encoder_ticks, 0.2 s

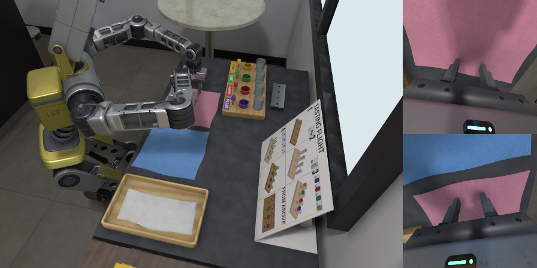R joints 101 30 -107 105 -84 77 -160, 414 -92 798, 0 0 -100, -80 60 0, 46. L joints 96 14 -104 70 100 -80 108, 524 53 798, 0 0 -100, -80 60 0, 45. Torso joints 272. Base. Camera 116 -969 1665, 28 62 -73, 92 -39 1
3196,2390,835,3247,1096,2924,227,46,3143,2204,862,2842,3190,1137,3271,45,272,0,0,2048

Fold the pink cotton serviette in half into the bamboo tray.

3190,2391,831,3248,1089,2919,228,46,3137,2203,860,2841,3186,1142,3272,45,272,0,0,2048
